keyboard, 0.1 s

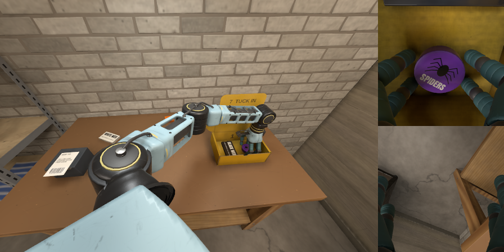R 328 415 -58, 0 100 0, -58 0 82, 112, tips 19 -66 131, 19 66 131, -19 66 131, -19 -66 131. L 311 530 433, 0 100 2, -8 -2 100, 52, tips 19 33 131, 19 -35 131, -19 -36 131, -19 33 131. Base. Head 55 41. Camera 1420, 0 66 76, 100 0 0

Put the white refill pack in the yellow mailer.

L> z3 thumb 0 -1 0 index 0 2 0 middle 0 2 0
